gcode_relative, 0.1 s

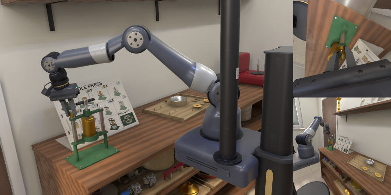R 535 376 227, 0 -18 -98, 77 62 -11, 19. Base. Camera -471 857 597, 71 -64 -29, -68 -73 -7

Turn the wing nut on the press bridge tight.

G91 G1 X-0.3 Y0.2 Z0.0 A0.1 B0.1 C0.1 S34.3
